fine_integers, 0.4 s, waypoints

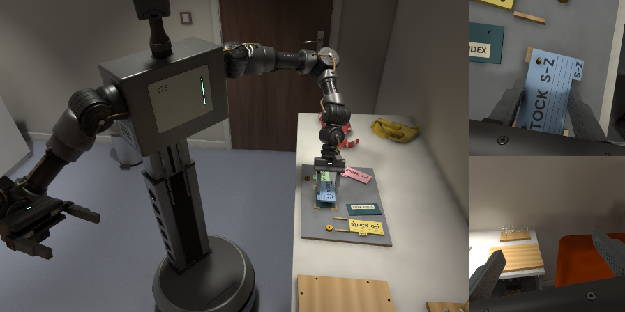R 433 -450 1304, 87 49 -7, 49 -83 27, 110. L 456 375 908, 30 -36 -88, -76 -65 1, 54. Base. Camera 974 -445 1778, -64 48 -60, 64 77 -7
43334,-44977,130405,-20175,-8397,-20223,11000,45600,37456,90753,26041,-11928,6401,5388,0,0,0

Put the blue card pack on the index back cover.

43317,-44976,130413,-20176,-8393,-20224,11000,45549,37415,89727,26039,-11930,6413,4430,-2,0,0
